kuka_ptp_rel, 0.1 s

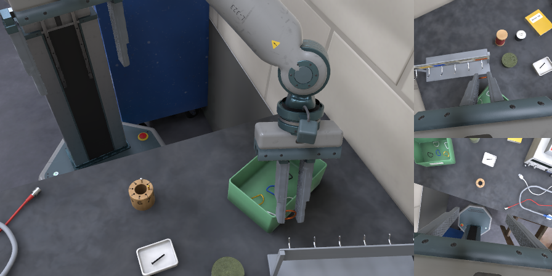R joints 117 25 -100 109 -67 84 -99, 519 -65 1206, 0 0 -100, 0 -100 0, 128. L joints 110 -22 145 71 79 45 107, 833 152 1022, 37 -20 -91, -47 -88 0, 22. Torso joints 796. Camera 1041 -147 1623, -55 34 -77, 51 86 1

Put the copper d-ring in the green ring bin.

L: PTP_REL {A1 0.52, A2 0.15, A3 -0.56, A4 1.93, A5 -0.84, A6 0.83, A7 -0.88}
L: GRIP(0.0)
